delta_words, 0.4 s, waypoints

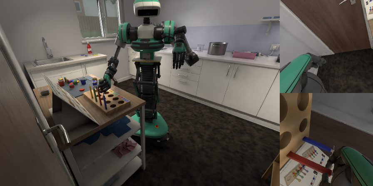R -287 358 726, -72 34 -61, 65 2 -76, 3, tips 18 33 106, 18 58 108, 7 44 65, -10 42 58, -21 41 53. L 225 219 821, 0 100 0, 23 0 97, 96, tips 15 12 123, 21 -106 124, 4 -106 125, -13 -107 122, -28 -104 102. Base. Camera 1347, -1 46 89, 100 3 0

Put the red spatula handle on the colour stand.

R down 11 away 1 close 3t500501499i501495498m500500500r500500500l500500500 L right 0 B500500500
